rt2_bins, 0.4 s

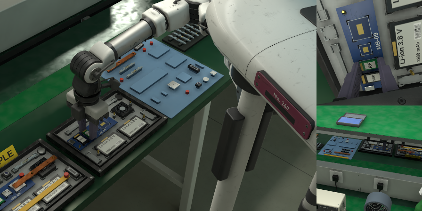R 535 316 29, 1 0 -100, -91 -42 -1, 29. Base. Camera -419 656 1040, 64 -38 -67, -44 -89 7

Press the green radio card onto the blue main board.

0 128 128 128 128 128 128 154 128 128 128
